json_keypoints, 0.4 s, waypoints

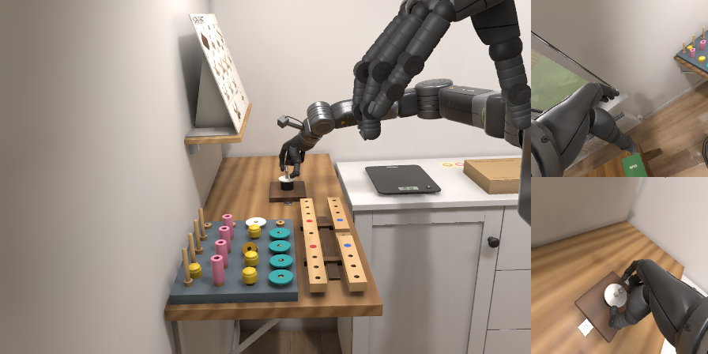R 540 -595 66, 23 10 -97, 42 -91 1, 37, tips 14 11 113, 15 83 114, 6 44 68, -10 42 58, -22 40 53. L 366 328 443, 0 0 -100, -100 0 0, 96, tips 15 12 123, 21 -106 124, 4 -106 125, -13 -107 122, -28 -104 102. Base. Camera 472 685 526, 10 -93 -34, -100 -8 -5
{"right": {"points": [512.1, -606.8, 182.3, 527.9, -568.6, 66.1, 552.0, -620.5, 66.4], "thumb": [14.2, 11.2, 112.8], "index": [14.6, 82.7, 114.1], "middle": [6.0, 44.0, 67.6], "ring": [-10.4, 41.5, 58.1], "little": [-22.1, 40.4, 52.6]}, "left": {"points": [365.7, 327.8, 562.9, 307.6, 328.0, 442.9, 423.6, 328.1, 442.8], "thumb": [15.0, 12.0, 123.1], "index": [21.1, -105.6, 124.2], "middle": [4.0, -106.2, 125.3], "ring": [-12.6, -106.9, 121.5], "little": [-28.2, -104.4, 102.2]}, "base": [0.0, 0.0, 0.000]}

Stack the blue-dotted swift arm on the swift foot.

{"right": {"points": [512.0, -606.2, 213.2, 527.6, -567.7, 97.0, 552.0, -620.1, 97.3], "thumb": [14.4, 10.8, 113.3], "index": [14.8, 82.3, 114.2], "middle": [6.0, 44.0, 73.6], "ring": [-9.3, 38.9, 64.4], "little": [-21.1, 39.4, 58.6]}, "left": {"points": [365.3, 327.9, 562.9, 307.3, 328.1, 443.0, 423.3, 328.3, 442.9]}, "base": [0.0, 0.1, 0.000]}
